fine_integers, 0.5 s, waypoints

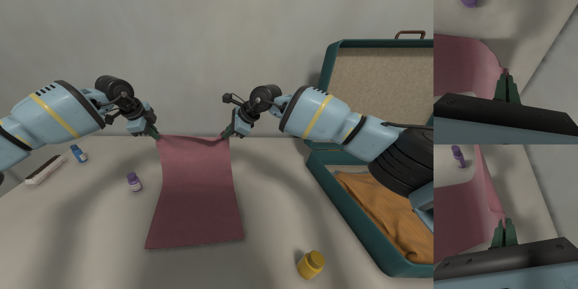R 692 -33 236, 37 50 -78, 93 -11 36, 3. L 690 235 232, 38 -19 -90, 92 4 38, 3. Base. Head 0 34. Camera 205 0 521, 83 0 -56, 0 -100 0
69162,-3330,23624,-20388,-20230,-9890,296,69013,23550,23177,19160,19259,1902,280,0,0,0,2,6004

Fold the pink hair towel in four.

68407,-3618,23328,-20365,-20312,-9899,0,67585,23412,22867,19100,19191,2002,32,6,13,0,2,6011
